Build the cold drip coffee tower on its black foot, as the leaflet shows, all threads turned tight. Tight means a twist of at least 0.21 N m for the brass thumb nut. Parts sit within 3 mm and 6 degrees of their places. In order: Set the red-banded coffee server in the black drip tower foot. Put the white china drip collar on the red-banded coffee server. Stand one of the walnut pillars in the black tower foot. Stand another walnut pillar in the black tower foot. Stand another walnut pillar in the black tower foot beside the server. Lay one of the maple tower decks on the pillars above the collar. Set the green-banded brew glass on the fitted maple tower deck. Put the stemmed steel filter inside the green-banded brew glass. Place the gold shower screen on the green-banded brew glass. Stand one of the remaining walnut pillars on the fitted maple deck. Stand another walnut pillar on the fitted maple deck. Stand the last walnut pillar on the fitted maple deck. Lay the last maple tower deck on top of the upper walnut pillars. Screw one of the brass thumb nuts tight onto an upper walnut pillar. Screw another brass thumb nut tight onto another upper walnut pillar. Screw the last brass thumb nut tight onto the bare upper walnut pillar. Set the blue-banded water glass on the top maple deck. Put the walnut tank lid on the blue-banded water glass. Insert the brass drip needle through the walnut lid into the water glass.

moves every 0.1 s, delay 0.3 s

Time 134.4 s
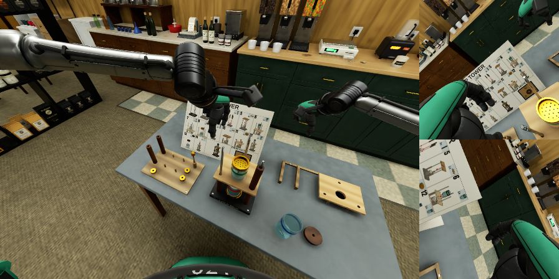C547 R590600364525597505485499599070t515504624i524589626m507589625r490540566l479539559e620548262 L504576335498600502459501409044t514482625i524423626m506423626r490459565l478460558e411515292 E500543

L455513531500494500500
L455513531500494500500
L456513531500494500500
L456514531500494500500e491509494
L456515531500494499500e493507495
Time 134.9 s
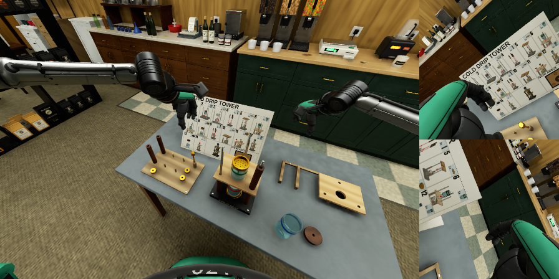C547 R590600364525597505485499599070t515504624i524589626m507589625r490540566l479539559e620548262 L479583353498600501469500405044t514483625i524423626m506423626r490460566l479461559e398521286 E500543

L456518530500494499500e495507497
L458523528501494500500
L462530526501495500500
L466535524500495500500
L474543518500496500500
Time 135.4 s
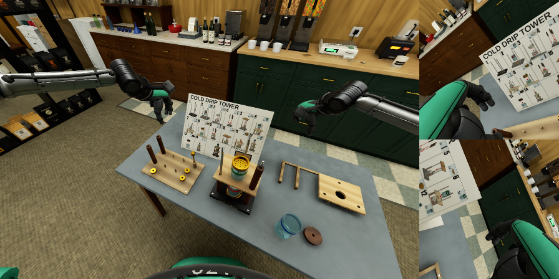C547 R590600364525597505485499599070t515504624i524589626m507589625r490540566l479539559e620548262 L455591370500600500480500402044t514483625i524423626m506423626r490460566l479461559e394526283 E500543

L482548513
L490544507501499500500e509517508
L497535503501499500500
L500519500
hold
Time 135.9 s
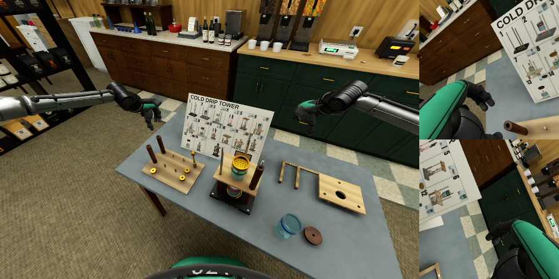C547 R590600364525597505485499599070t515504624i524589626m507589625r490540566l479539559e620548262 L438612381500600500487500401044t514483625i524423626m506423626r490460566l479461559e396537286 E500543

L500500500
L500500500
L501501500
L501510500
L500521500
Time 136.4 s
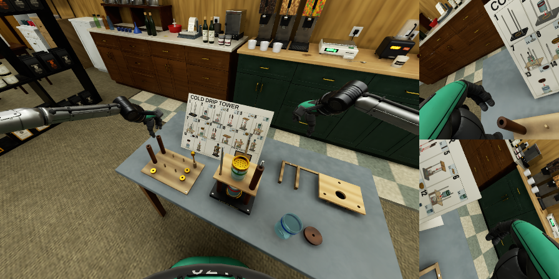C547 R590600364525597505485499599070t515504624i524589626m507589625r490540566l479539559e620548262 L437622382500600501488501401044t514483625i524423626m506423626r490460566l479461559e398540288 E500543

L500526500
L501523500
L500514500
hold
hold
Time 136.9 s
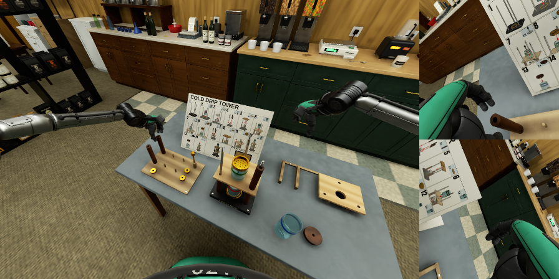C547 R590600364525597505485499599070t515504624i524589626m507589625r490540566l479539559e620548262 L438629382500600500488500401044t515483625i524423626m506423626r490460566l479461559e400544289 E500543

hold
hold
L500500500t500497500i500504500m500504500
L500501500t500491500i500510500m500510500
L500502499500500499500t500488500i500513500m500513500
Lt500488500i500514500m500514500
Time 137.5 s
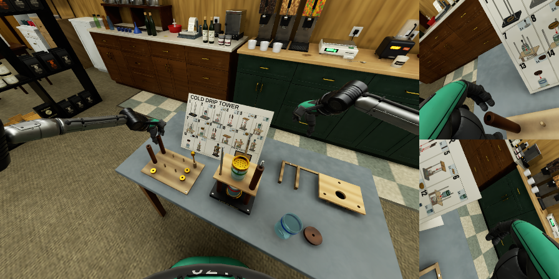C547 R590600364525597505485499599070t515504624i524589626m507589625r490540566l479539559e620548262 L438633382500600501488501401044t515482625i524423626m506424626r490460566l479461559e401546289 E500543

L499501500t500490499i500507499m500507499
L500500500t500496500i500506499m500505499
Lt501499499i499503499
Lt501495498i499505499m500504498r500500498l500500498
L500497500t501494498r500500497
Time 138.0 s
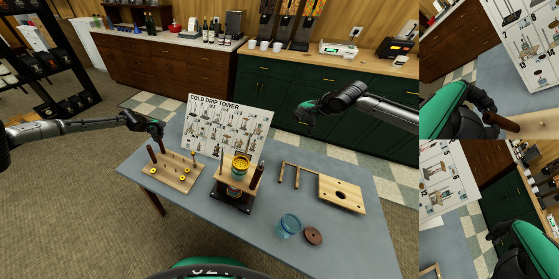C547 R590600364525597505485499599070t515504624i524589626m507589625r490540566l479539559e620548262 L438634382501600501488501401016t514469625i524438626m506439626r490460566l479461559e401547289 E500543

L500485500t501492498m500503499l500500497
L500472500i499504499r500500497e493483497
L503463498r500500497l501499498
L509460495l501499498
L521460491t501494499r499499497l500499498
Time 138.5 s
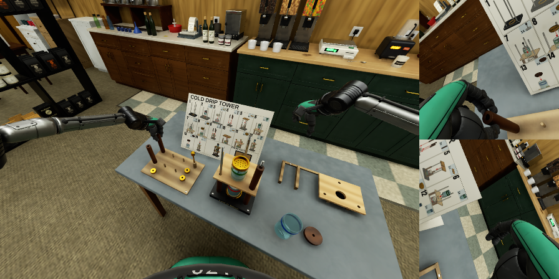C547 R590600364525597505485499599070t515504624i524589626m507589625r490540566l479539559e620548262 L438630382501600501488501401014t515470624i524440626m506440625r491460563l479461557e400546288 E500543

L531462487499501500500
L536464484e501480500
L538466483500501500500r500499499l500499499
L539467482500501500500
L540468482
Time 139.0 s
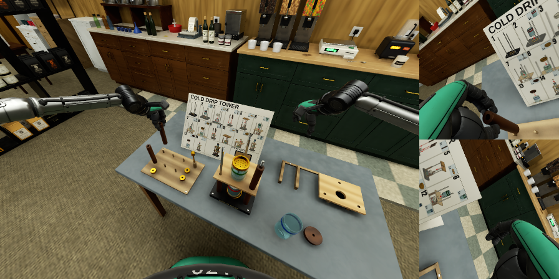C547 R590600364525597505485499599070t515504624i524589626m507589625r490540566l479539559e620548262 L448609377501600500488501401014t515470624i524440626m506441625r490459559l479460554e397536286 E500543

L540468483499501500500
Re500500500 L540468483e513483507
L541468482500501500500e516482508
L540468482500501500500e517484508
L540469482e519483508
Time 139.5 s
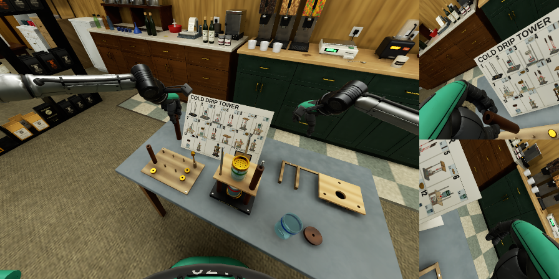C547 R590600364525597505485499599070t515504624i524589626m507589625r490540566l479539559e620548262 L469591368501600500486501401014t515470624i524440626m506441625r490458558l478459553e400527288 E500543

L540468482499501500500t500493498
L540468482500502500500
L540469482
L540468483
L540468483e531481505
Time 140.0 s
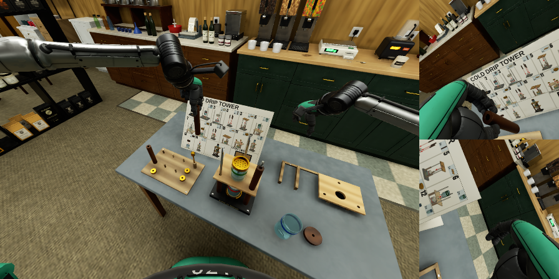C547 R590600364525597505485499599070t515504624i524589626m507589625r490540566l479539559e620548262 L491575358501600500485500401014t515469624i524440626m506441625r490458558l478459553e409518293 E500543

L540469482500501500500e531481503
L541470482e532483502
L542472481500501500500e536485502
L542477481e536488501
L539490483500501500500e531493500
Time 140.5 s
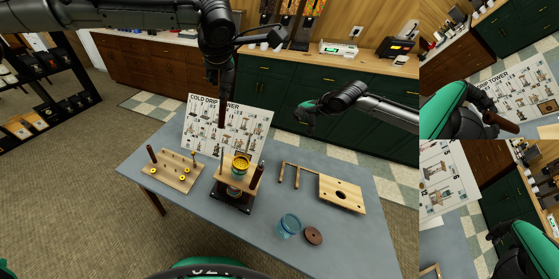C547 R590600364525597505485499599070t515504624i524589626m507589625r490540566l479539559e620548262 L513557348500600500483500401014t514469624i524440626m506440625r490458558l478459553e424509295 E500543

L532504486500501499500e527498501
L519517491
L508522496
L501516499
hold
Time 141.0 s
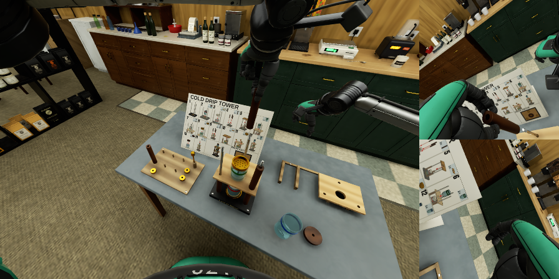C547 R589600364525597505485499599070t515504624i524589626m507589625r490540566l479539559e620548262 L533552339501600500482500402014t514469624i524440626m506440625r490458558l478459553e442504296 E500543

L499500500
hold
hold
L500501499
L499502498501500499500
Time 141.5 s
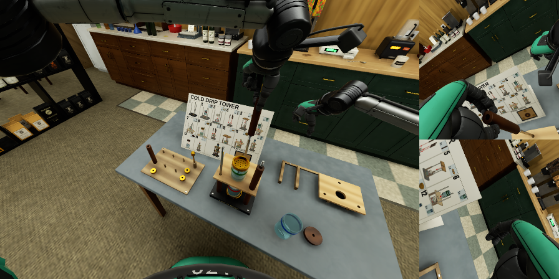C547 R590600364525597505485499599070t515504624i524589626m507589625r490540566l479539559e620548262 L534558338501600500482500402014t514469624i524440626m506440625r490458558l478459553e444506297 E500543

L499503499
L499504500501500500500
L499505500
L500505499
L500504500
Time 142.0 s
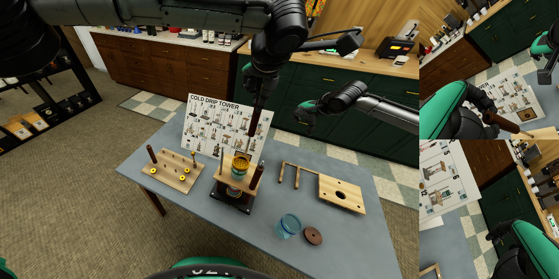C547 R590600364525597505485499599070t515504624i524589626m507589625r490540566l479539559e620548262 L534559338502600501482501402014t514469624i524440626m506440625r490458558l478459553e443506297 E500543

L500504500
hold
hold
hold
L500502499
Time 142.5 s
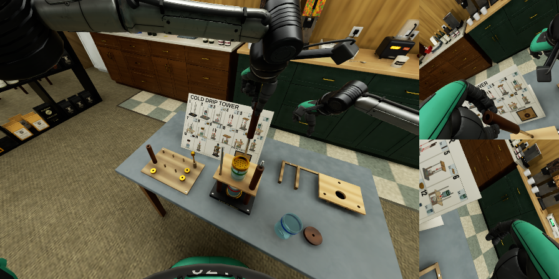C547 R590600364525597505485499599070t515504624i524589626m507589625r490540566l479539559e620548262 L534562338501600501482502402014t514469624i524440626m506440625r490458558l478459553e443507298 E500543

L500505499
L500510499
L499515500
L499522500
L500530500e502508503
L500538500
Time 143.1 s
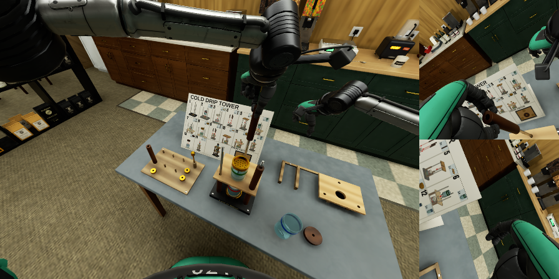C547 R590600364525597505485499599070t515504624i524589626m507589625r490540566l479539559e620548262 L534564338501600501482502402014t514469624i524440626m506440625r490458558l478459553e443508298 E500543

L500543500
L500544500
L500542500e505518505
L500536499e505513503
L500528499
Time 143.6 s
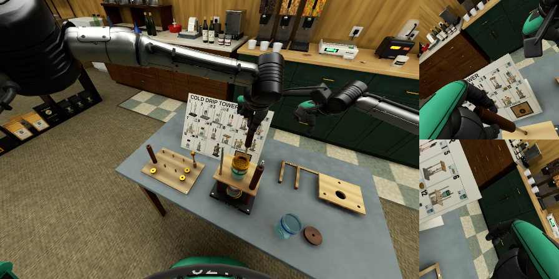C547 R590600364525597505485499599070t515504624i524589626m507589625r490540566l479539559e620548262 L534581338501600501482502402014t514469624i524440626m506441625r490458558l478459553e444514300 E500543

L500516499
hold
hold
hold
hold
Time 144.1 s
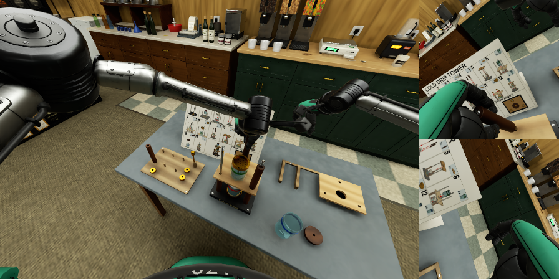C547 R590599364525597505485499599070t515504624i524589626m507589625r490540566l479539559e620547261 L534597338502600502482502402014t514469624i524440626m506440625r490458558l478459553e447521302 E500543

L500508500
L500515500
L500511500
hold
hold
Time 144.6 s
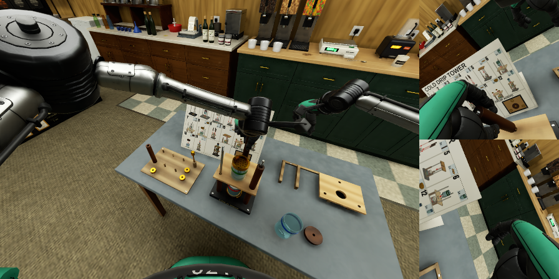C547 R590599364525597505485499599070t515504624i524589626m507589625r490540566l479539559e620548262 L534598338502600502482502402014t514469624i524440626m506440625r490458558l478459553e447522302 E500543

Lt501495499m500502500
L499499500t500498500i500501500m500501500
L499498500t500501500i500499500m500499500
L500496500t500501500i500498500
L500485500t500502500i500498500m500498500
L500472500t500502500i500498500m500497500
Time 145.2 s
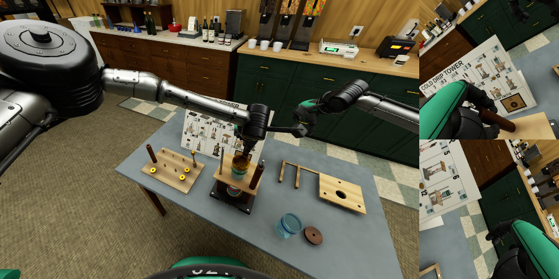C547 R590599364525597505485499599070t515504624i524589626m507589625r490540566l479539559e620548262 L534601338501600502482502402015t514470624i524440626m506440626r490458558l478459553e447524303 E500543

L498458500t500505500i500493500m500493500r500500501l500500501e492477495
L495451500t501508500i500490500m500489500r500500503e490475494
L485452504t501506500r500500504l501502505e480477493
L473463506e471484493
L461478510r500500502l500502503e463492493
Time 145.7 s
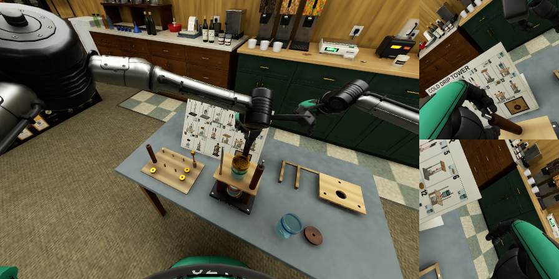C547 R590600364525597505485499599070t515504624i524589626m507589625r490540566l479539559e620548262 L533591338502600502482502402022t514473624i524436626m506436626r490458559l478459553e445519302 E500543

L452495513500499500500m500500499r500500502l500500502e458498492
L449510514r500500502l500500502e458506492
R500499500 L451517513499499500500e461509491
L452522512r500501501e464511490
L452523513500499501500r500501501e464512488
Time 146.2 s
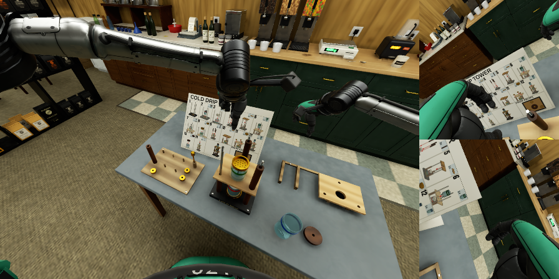C547 R590600364525597505485499599070t515504624i524589626m507589625r490540566l479539559e620548262 L517575342502600502482502402036t515479624i524427626m506427626r490458563l478461558e428511298 E500543

L452523512e467513487
L452523512500499500500r500501501e470514486
L452523513499499500500e472513485
L452523513e475514485
L453522513500499500500e475512483
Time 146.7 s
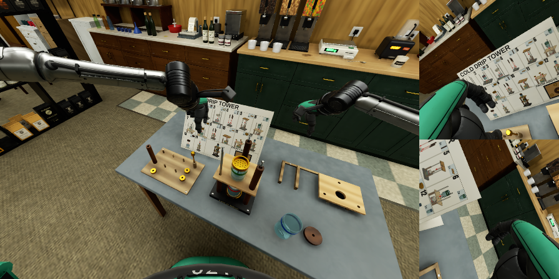C547 R590600364525597505485499599070t515504624i524589626m507589625r490540566l479539559e620548262 L490586350501600502484502401037t515479624i524427626m506428625r490459565l479461560e408518292 E500543

L452524512e479512484
L452523512500499501500
L452523512500498501500
L453523513
L453525512500499500500
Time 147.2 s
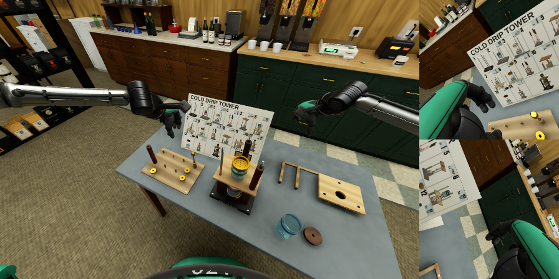C547 R590600364525597505485499599070t515504624i524589626m507589625r490540566l479539559e620548262 L464599357501600501485501401037t515479624i524427626m506428625r490460566l479461560e394525283 E500543

L455527512e493510493
L459529511500499500500
L470529508e497515497
L482526504e498517498
L492515502
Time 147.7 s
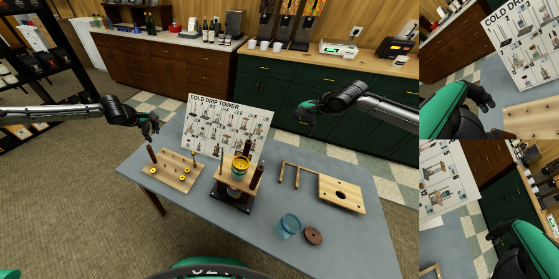C547 R590600364525597505485499599070t515504624i524589626m507589625r490540566l479539559e620548262 L439612364501600500487500401037t515479624i524427626m506428625r490460566l479461560e387531276 E500543

L497505501
hold
hold
L501499500
hold
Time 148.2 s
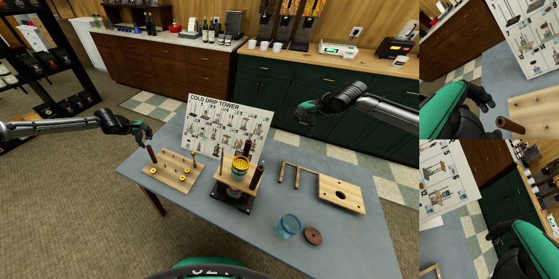C547 R590600364525597505485499599070t515504624i524589626m507589625r490540566l479539559e620548262 L430623366501600500488500401037t515479624i524427626m506428625r490460566l479461560e387537276 E500543

L501499500
L501499500
hold
L500499500
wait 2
L499510499t500504500i500496499m500496500
L499520499
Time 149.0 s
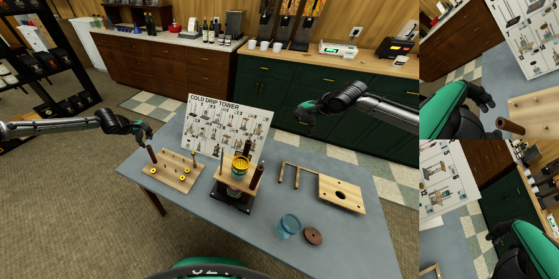C547 R590600364525597505485499599070t515504624i524589626m507589625r490540566l479539559e620548262 L430623367501600501488501401037t515479624i524427626m506428625r490460566l479461560e387537276 E500543

L499524500
L500522500
L500513500
L500504500
hold
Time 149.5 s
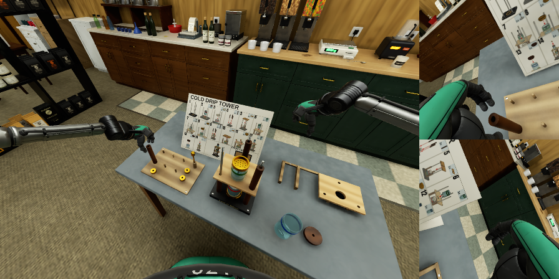C547 R590600364525597505485499599070t515504624i524589626m507589625r490540566l479539559e620548262 L430631367501600500488500401044t515483624i524424625m506424625r490460566l479461560e388540278 E500543

hold
hold
hold
L499500499
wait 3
L500501500500499501500t500493500i499505500m500505500
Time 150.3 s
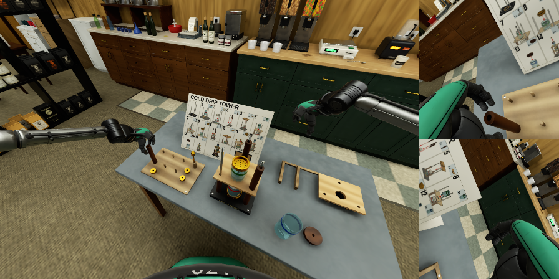C547 R590600364525597505485499599070t515504624i524589626m507589625r490540566l479539559e620548262 L429633367501600500488501401044t515483624i524423625m506424625r490460566l479461560e389542278 E500543

L501501500t500488500i499511500m500511500
L502501500t500487500i500511500m500511500
L501501500t500488500i500511500m500512500
Lt500499500i500501500m500501500
Lt501495498i500502499m500502499r500500498l500500498
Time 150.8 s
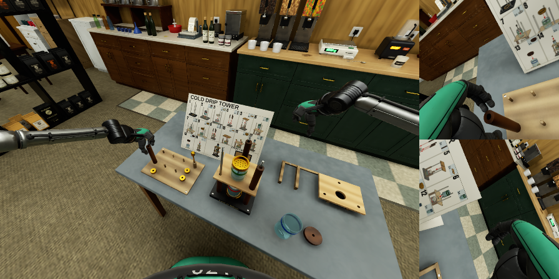C547 R590600364525597505485499599070t515504624i524589626m507589625r490540566l479539559e620548262 L429634366500600500489500401034t515477625i523428625m506428625r490460566l479461560e389542278 E500543

Lt501495498i500502499m500502499r500500497
Lt501494498m500504499r500500497l501500497
L500497500i499503500r500500497
L500485500r500500497l501499498
L501472500t500496499r500500497l500500498e494486494
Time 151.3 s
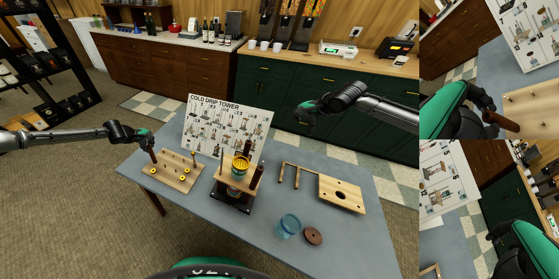C547 R590600364525597505485499599070t515504624i524589626m507589625r490540566l479539559e620548262 L430634366500600500489500401016t515467624i524436625m506437625r490460564l478461558e389542279 E500543

L504462498l500500498e494481494
L509458495r500499498l500500498
L519458490
L528460486500501500500
L534461483i500503499r499499499l500499499
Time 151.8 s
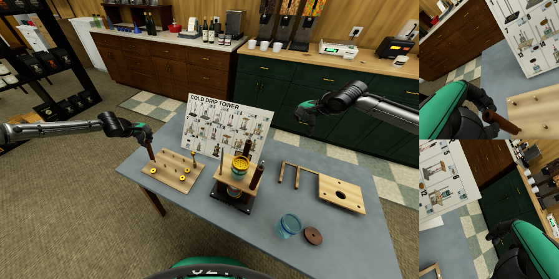C547 R590600364525597505485499599070t515504624i524589626m507589625r490540566l479539559e620548262 L430624366500600501489501401015t515467624i523436625m506438625r490460560l479460555e387537276 E500543

L535462482499501500500e501486500
L536464482499501500500e503485503
L537465482e506485505
L537466481500501500500e508485507
L537466481499502500500e510483508
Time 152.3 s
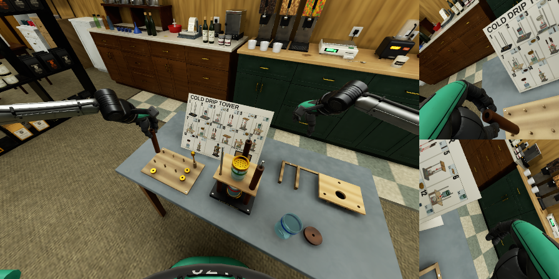C547 R590600364525597505485499599070t515504624i524589626m507589625r490540566l479539559e620548262 L445602359500600501488501401015t515467624i524437625m506438625r490459559l478459553e385530273 E500543

L537464482
L537465481500501500500
L538465481500501500500
L537466482
L537465482499501500500e521478511
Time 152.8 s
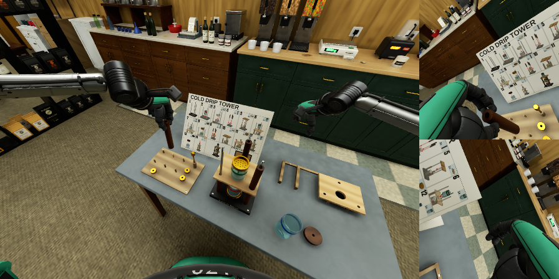C547 R590600364525597505485499599070t515504624i524589626m507589625r490540566l479539559e620548262 L465583348500600500486500401015t515467624i524437625m506438625r490459558l478459553e390521277 E500543

L537465481e523476510
L537465481500501500500e525477509
L538466482e526477508
L539469481500502500500
L540473480
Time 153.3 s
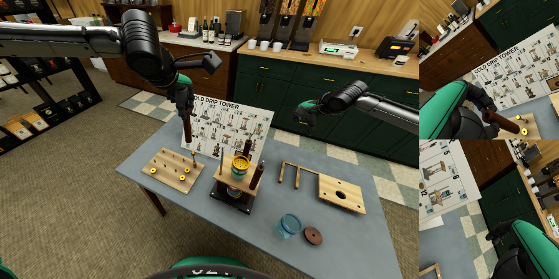C547 R590600364525597505485499599070t515504624i524589626m507589625r490540566l479539559e620548262 L485564338500600500485500401015t515467624i524437625m506438625r490459558l478459553e400510283 E500543

L535487482
L528502486
L517516491
L507523496500501499500e506504505
L501517499
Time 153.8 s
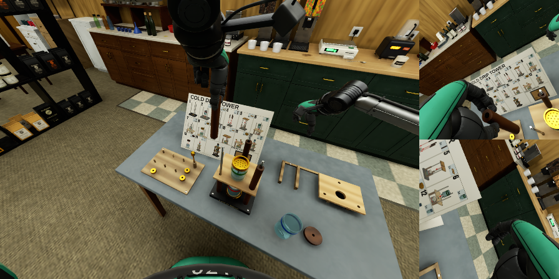C547 R590600364525597505485499599070t515504624i524589626m507589625r490540566l479539559e620548262 L506550327499600500482500402015t515467624i524437625m506438625r490459558l478459553e416500288 E500543

hold
hold
hold
hold
L500501500502500498500
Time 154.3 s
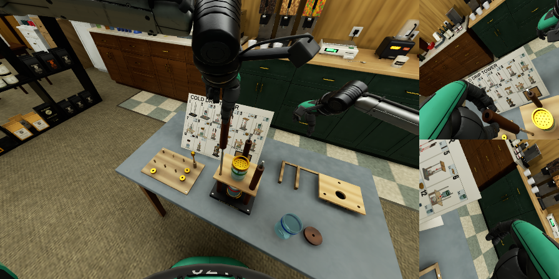C547 R590600364525597505485499599070t515504624i524589626m507589625r490540566l479539559e620548262 L510558325500600500482500402015t515467624i524437625m506438625r490459558l478459553e420501290 E500543

L499502499503500497500t499496499
L499504498502500498500
L499504499
L500504500
L500504500
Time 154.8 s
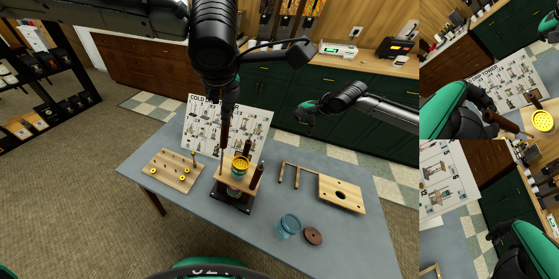C547 R590600364525597505485499599070t515504624i524589626m507589625r490540566l479539559e620548262 L510558325502600502482503402015t515467624i524437625m506438625r490459558l478459553e419502290 E500543

L500505500
L500504500
L500502500
Lt501496499
hold
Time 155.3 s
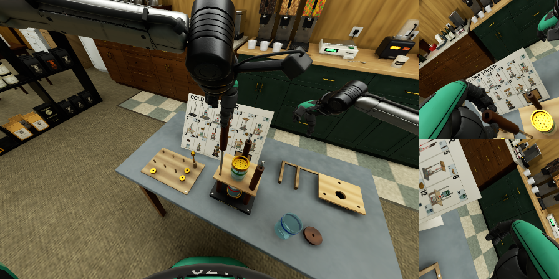C547 R590600364525597505485499599070t515504624i524589626m507589625r490540566l479539559e620548262 L510561325503600503482504402015t514467624i524437625m506438625r490459558l478459553e418503290 E500543

hold
L500502500
L500505500501500500500
L500510500
L500516500
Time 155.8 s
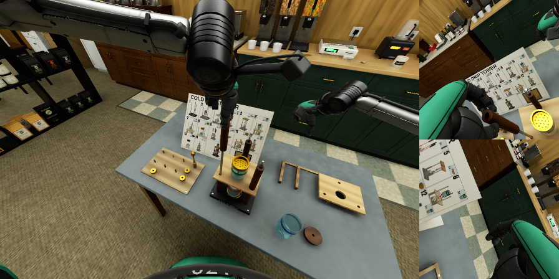C547 R590600364525597505485499599070t515504624i524589626m507589625r490540566l479539559e620548262 L510562325503600503482504402015t515467624i524437625m506438625r490459558l478459553e419503291 E500543

L500522499
L500529499e503507505
L500537500
L500541500
L499544500
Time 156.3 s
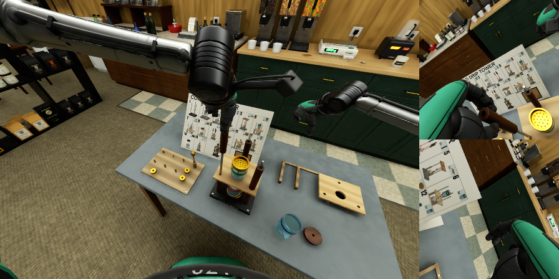C547 R590600364525597505485499599070t515504624i524589626m507589625r490540566l479539559e620548262 L510568325503600504482505402015t515467624i524437625m506438625r490459558l478459553e419506292 E500543

L499543500e507518509
L500537500
L500528500
L500515500
hold
